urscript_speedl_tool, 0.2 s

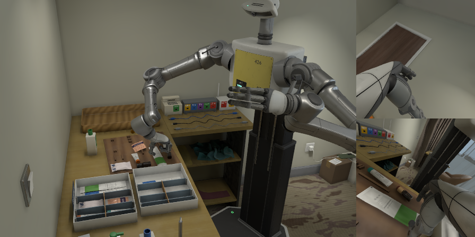R -82 867 1461, -4 99 12, 95 0 32, 35, tips 14 16 125, 16 86 127, 7 47 80, -11 44 71. L 173 321 888, -94 2 33, 32 35 88, 104, tips 9 10 133, 25 -112 135, 7 -113 135, -11 -113 131. Base. Camera 930, 0 41 91, 100 -1 0

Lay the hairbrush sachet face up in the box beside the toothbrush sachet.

speedl(in_tool([-0.005, -0.002, 0.068, 0.00, 0.00, 0.00]), a=5) # right
rq_move(169) # right
set_thumb([0.000, 0.000, 0.000]) # right
set_index([0.000, 0.000, 0.000]) # right
set_middle([0.000, 0.000, 0.000]) # right
set_ring([0.000, 0.000, 0.000]) # right
speedl(in_tool([0.000, 0.000, 0.000, 0.00, 0.00, 0.00]), a=5) # left
rq_move(0) # left
set_thumb([0.000, 0.000, 0.000]) # left
set_index([0.000, 0.000, 0.000]) # left
set_middle([0.000, 0.000, 0.000]) # left
set_ring([0.000, 0.000, 0.000]) # left
set_base([0.000, 0.000, 0.00])
